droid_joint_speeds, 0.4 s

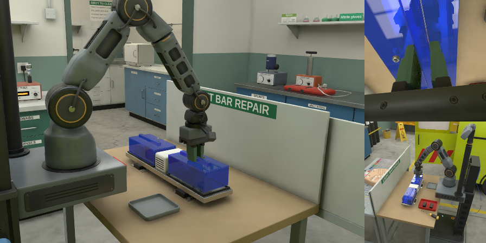R joints 11 29 120 0 32 79, 444 -73 128, 0 0 -100, -100 -1 0, 16. Torso joints 581. Base. Camera -241 -951 513, 57 79 -23, 81 -58 2

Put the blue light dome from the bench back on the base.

[0.00, 0.01, 0.00, 0.00, -0.01, 0.02, 0.89, 0.000, 0.000, 0.000, 0.000]
